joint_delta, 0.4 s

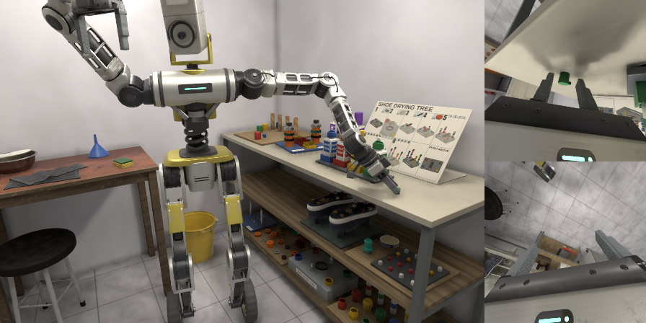R joints 155 31 -128 75 -41 107 68, 406 -225 1290, 0 0 -100, 57 82 0, 110. L joints 40 88 -81 91 -153 44 -74, 360 648 802, 34 59 -73, -86 51 0, 44. Torso joints 411. Base. Camera 1232 -77 1231, -94 20 -30, 22 98 -4

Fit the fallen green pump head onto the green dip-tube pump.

L538496543485670590409500 B500500500
